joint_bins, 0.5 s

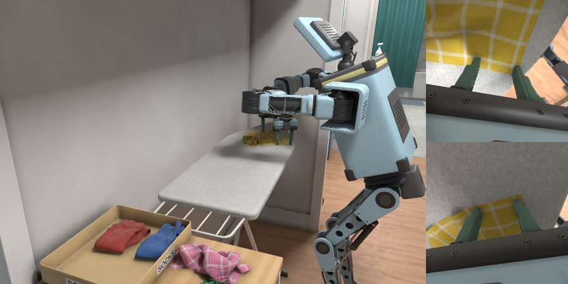R joints 118 30 -104 94 -87 78 -71, 519 -134 893, -1 1 -100, -71 -71 0, 54. L joints 115 20 -101 121 84 -80 46, 355 35 893, 1 -1 -100, -82 -57 0, 55. Torso joints 423. Base. Camera -265 1605 1466, 53 -79 -33, -83 -55 -1

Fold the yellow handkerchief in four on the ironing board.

127 124 128 123 128 128 127 96 128 131 128 127 128 129 124 92 128 128 128 128
